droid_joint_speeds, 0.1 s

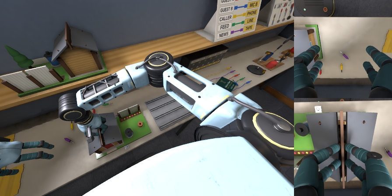R joints 88 -4 -100 87 89 -79 2, 364 116 922, 0 1 -100, 2 100 1, 8, tips 19 -13 130, 19 11 131, -19 12 131, -19 -12 131. L joints 122 95 -121 136 89 -93 -49, 326 331 992, 0 0 -100, 1 100 0, 88, tips 18 52 131, 19 -52 131, -19 -52 131, -19 52 131. Torso joints 722. Base. Head -26 54. Camera 118 -29 1413, 52 -26 -81, -44 -90 0

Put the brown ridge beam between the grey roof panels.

[0.16, 0.40, 0.15, 0.42, 0.10, -0.15, 0.35, 0.49, 0.000, -0.035, 0.006, 0.000, 0.037, 0.005, 0.000, 0.041, 0.005, 0.000, -0.041, 0.000, 0.00, -0.01, 0.00, 0.00, 0.00, 0.00, 0.01, 0.21, 0.000, 0.000, 0.000, 0.000, 0.000, 0.000, 0.000, 0.000, 0.000, 0.000, 0.000, 0.000, 0.000, 0.000, 0.000, 0.00, 0.00, 0.00]
